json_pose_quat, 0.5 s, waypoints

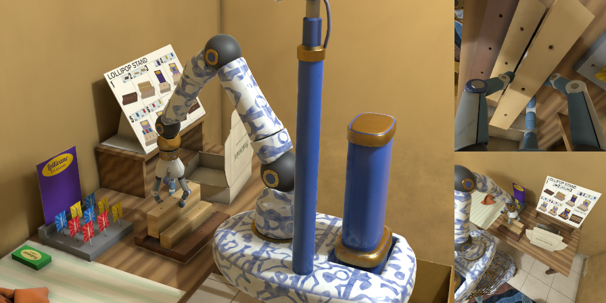R 470 -67 116, 0 1 -100, 100 -5 0, 42, tips 0 -37 147, 23 14 145, -20 13 145. Base. Camera -425 1270 1038, 42 -80 -43, -89 -46 0
{"arm": {"position": [0.470, -0.067, 0.116], "rotation": [0.004, -0.725, -0.689, -0.002], "gripper": 0.042, "thumb": [0.000, -0.037, 0.147], "index": [0.023, 0.014, 0.145], "middle": [-0.020, 0.013, 0.145]}, "base": [0.000, 0.000, 0.000]}

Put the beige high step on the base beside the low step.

{"arm": {"position": [0.470, -0.068, 0.115], "rotation": [0.004, -0.725, -0.689, -0.003], "gripper": 0.027, "thumb": [0.000, -0.020, 0.142], "index": [0.023, 0.004, 0.144], "middle": [-0.019, 0.002, 0.143]}}
